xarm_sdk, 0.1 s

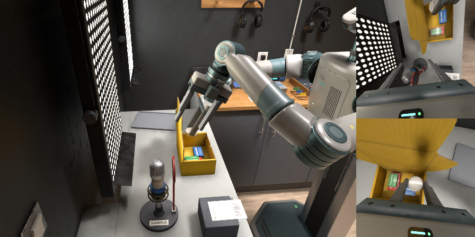R 692 -59 130, 44 -1 -90, -1 -100 0, 51. L 738 172 312, 42 -5 -90, -91 -1 -42, 81. Base. Camera 853 892 754, -9 -86 -51, -100 10 1
right.set_servo_cartesian([692.1, -59.0, 129.9, 179.8, -26.3, -0.3])
right.set_gripper_position(340)
left.set_servo_cartesian([738.0, 172.5, 312.2, -155.0, -2.8, -90.6])
left.set_gripper_position(541)
base.move(0.0, 0.0, 0.0)

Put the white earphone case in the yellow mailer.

right.set_servo_cartesian([695.1, -32.1, 126.8, 179.9, -26.6, 0.0])
right.set_gripper_position(322)
left.set_servo_cartesian([737.9, 172.6, 312.4, -155.0, -2.8, -90.6])
